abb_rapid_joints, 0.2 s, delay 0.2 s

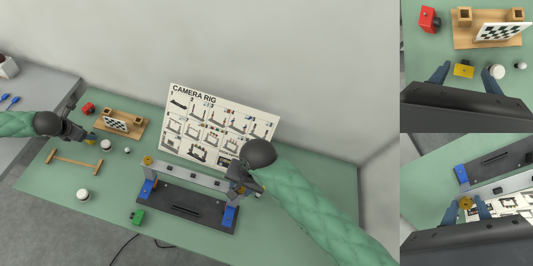R joints 106 73 -112 125 -90 82 59, 601 -397 238, 0 0 -100, 13 99 0, 39. L joints 64 59 -88 119 44 -59 55, 715 237 60, 48 -14 -87, -27 -96 0, 72. Torso joints 730. Base. Camera 271 -312 978, 54 10 -83, 29 -95 8
T_ROB_R: MoveAbsJ [105.7,72.7,-111.6,124.8,-90.2,82.1,58.9], vmax, fine, tool0;
T_ROB_R: g_MoveTo 39.5;
T_ROB_L: MoveAbsJ [64.2,59.0,-87.7,118.7,44.3,-59.1,54.5], vmax, fine, tool0;
T_ROB_L: g_MoveTo 72.1;
Set_torso [730.0];
Set_base [0.0,0.0,0.0];

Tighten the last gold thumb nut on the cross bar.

T_ROB_R: MoveAbsJ [106.3,72.5,-112.1,124.6,-89.9,82.2,7.3], vmax, fine, tool0;
T_ROB_L: MoveAbsJ [64.2,59.0,-87.7,118.7,44.4,-59.2,54.5], vmax, fine, tool0;
Set_torso [728.8];
Set_base [0.2,0.0,0.0];
